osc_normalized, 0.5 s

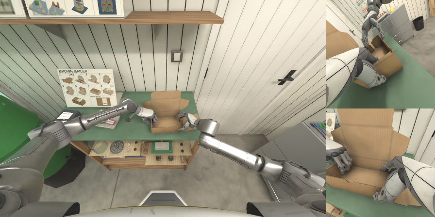R 561 -111 58, 7 54 -84, 100 2 9, 81, tips 13 16 134, 25 111 135, 12 115 135, -11 115 131. L 591 80 27, 1 -15 -99, -5 99 -15, 6, tips 17 -38 134, 24 -61 135, 7 -60 135, -12 -60 131. Base. Head 0 48. Camera 133 -1 695, 67 0 -74, 0 -100 0

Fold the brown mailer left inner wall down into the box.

[0.001, 0.002, -0.001, 0.000, 0.000, 0.000, -0.55, 0.000, 0.000, 0.000, 0.000, 0.000, 0.000, -0.005, -0.010, -0.007, 0.000, 0.000, 0.000, -0.002, 0.010, -0.001, -0.155, -0.011, -0.007, 1.00, -0.001, 0.010, 0.002, 0.003, -0.007, -0.003, 0.000, 0.000, 0.000, 0.000, 0.000, 0.000, 0.000, 0.000, 0.000, 0.000, 0.000]
